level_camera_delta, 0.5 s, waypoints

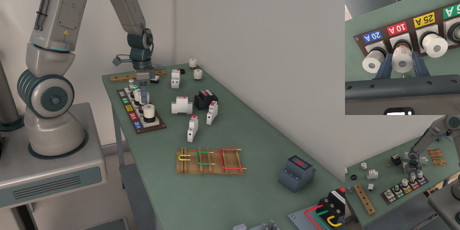R -111 495 947, 0 100 0, -16 0 99, 39. Base. Camera 1378, 0 52 85, 100 0 0

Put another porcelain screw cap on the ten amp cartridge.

R500518500500500500490
